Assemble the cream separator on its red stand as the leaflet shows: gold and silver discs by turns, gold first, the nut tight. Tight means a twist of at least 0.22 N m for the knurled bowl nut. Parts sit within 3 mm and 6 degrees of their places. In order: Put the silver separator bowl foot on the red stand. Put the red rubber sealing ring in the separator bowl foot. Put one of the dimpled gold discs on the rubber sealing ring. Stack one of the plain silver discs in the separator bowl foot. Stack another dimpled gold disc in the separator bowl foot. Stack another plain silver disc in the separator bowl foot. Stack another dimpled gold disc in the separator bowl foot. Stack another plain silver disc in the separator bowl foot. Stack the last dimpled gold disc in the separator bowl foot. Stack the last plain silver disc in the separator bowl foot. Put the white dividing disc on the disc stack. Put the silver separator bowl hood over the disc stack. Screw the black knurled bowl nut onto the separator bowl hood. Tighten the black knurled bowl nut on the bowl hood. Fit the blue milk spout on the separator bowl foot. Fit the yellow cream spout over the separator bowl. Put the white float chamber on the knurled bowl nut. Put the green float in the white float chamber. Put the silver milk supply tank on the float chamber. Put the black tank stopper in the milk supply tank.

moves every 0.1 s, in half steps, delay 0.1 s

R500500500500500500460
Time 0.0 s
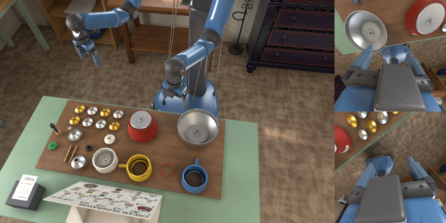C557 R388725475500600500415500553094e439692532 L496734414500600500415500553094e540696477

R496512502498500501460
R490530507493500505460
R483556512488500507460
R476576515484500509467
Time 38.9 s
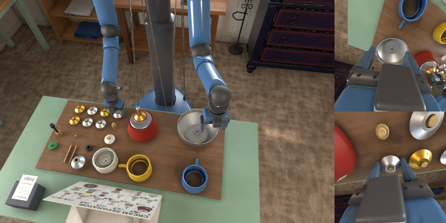C557 R413796438500600500402500518057e413705511 L535731375500600500400500493083e525694452

R500488500500500500490
R500466500
R500440500
R500418500
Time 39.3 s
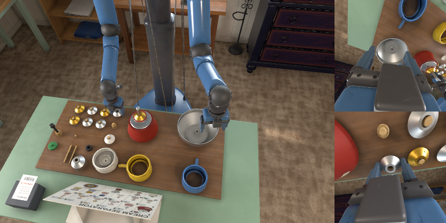C557 R413791438500600500402500518057e413705512 L535732375500600500400500493083e525694452

R504406498
R508402494
R521404489
R536410478
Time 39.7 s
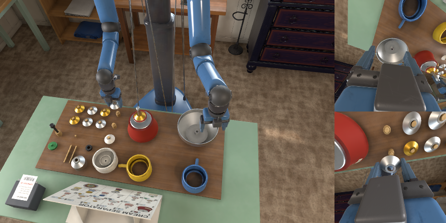C557 R414770437500600500402500518057e414705517 L535731375500600500400500493083e525694452

R546414471
R549416468
R555420465
R557426462
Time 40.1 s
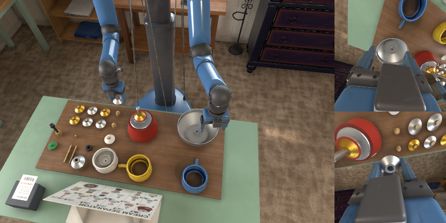C557 R424751431500600500402500518057e414705511 L535731375500600500400500493083e525694452

R564438457
R572456451
R574480450
R571508452
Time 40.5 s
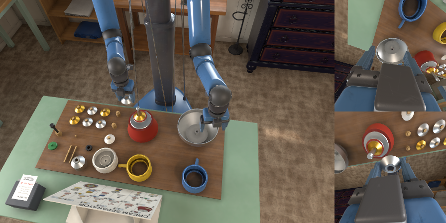C557 R439739421500600501402500518057e418703496 L535731375500600500400500493083e525694452

R556522463
R534520478
R516512491
hold
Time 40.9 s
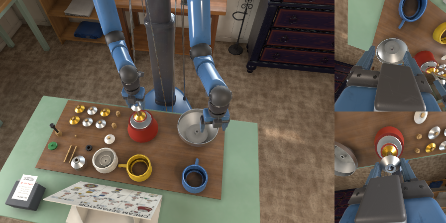C557 R450743414500600501402500518057e423701487 L535732375500600500400500493083e525694452

hold
hold
hold
R499516498
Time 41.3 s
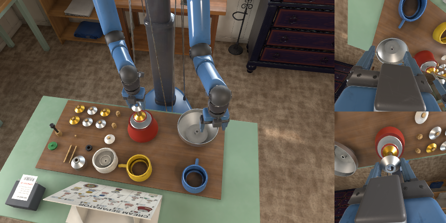C557 R450743414500600500402500518057e423701487 L535731375500600500400500493083e525694452

R499534498
R500546500
R501552502
R501558502
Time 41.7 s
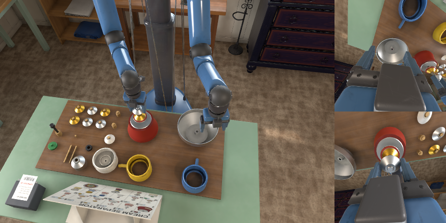C557 R450751413500600501402500518057e423701488 L535732375500600500400500493083e525694452

R500556500
R500542500
R500524500
R500510500
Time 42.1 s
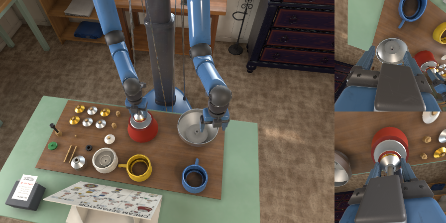C557 R450763413500600501402500518057e423701488 L535732375500600500400500493083e525694452

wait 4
R500500500500500500514
R500500500500500500513
hold
hold
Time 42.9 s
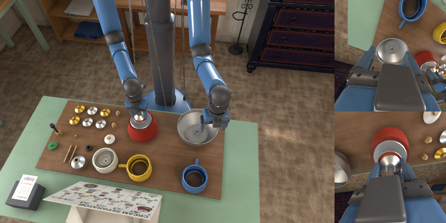C557 R450763413500600500402500518057e423701488 L535732375500600500400500493083e525694452

hold
hold
R500486500
R500466500
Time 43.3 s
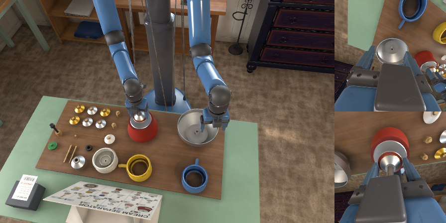C557 R450763413500600500402500518070e423701488 L535731375500600500400500493083e525694452

R499442503
R499418503
R488410503
R468414507
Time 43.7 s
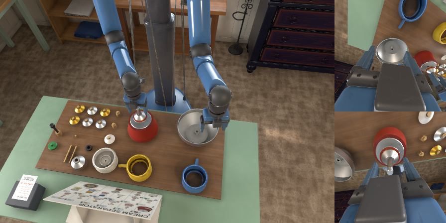C557 R450750414500600500402500518070e423701488 L535732375500600500400500493083e525694452

R445440515
R422478526
R410512535
R412532538
